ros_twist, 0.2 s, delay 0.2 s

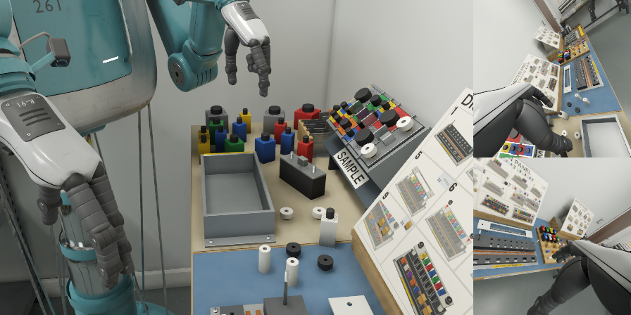R 508 -253 272, 0 0 -100, 100 0 0, 96, tips 15 -12 123, 21 106 124, 4 106 125. L 372 166 292, 0 0 -100, -98 21 0, 48, tips 15 -3 124, 15 -90 125, 6 -43 75. Base. Camera 814 -390 512, -57 68 -46, 77 64 -1

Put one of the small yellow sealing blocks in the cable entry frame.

right_twist: {linear: {x: 0.000, y: 0.000, z: 0.000}, angular: {x: 0.00, y: 0.00, z: 0.00}}
right_gripper: {position: 0.096}
right_thumb: {thumb_x: 0.000, thumb_y: 0.000, thumb_z: 0.000}
right_index: {index_x: 0.000, index_y: 0.000, index_z: 0.000}
right_middle: {middle_x: 0.000, middle_y: 0.000, middle_z: 0.000}
left_twist: {linear: {x: -0.032, y: 0.053, z: 0.000}, angular: {x: 0.01, y: 0.03, z: -0.71}}
left_gripper: {position: 0.021}
left_thumb: {thumb_x: 0.000, thumb_y: -0.029, thumb_z: 0.000}
left_index: {index_x: 0.000, index_y: 0.038, index_z: 0.000}
left_middle: {middle_x: 0.000, middle_y: 0.000, middle_z: 0.000}
cmd_vel: {linear: {x: 0.000, y: 0.000}, angular: {z: 0.00}}
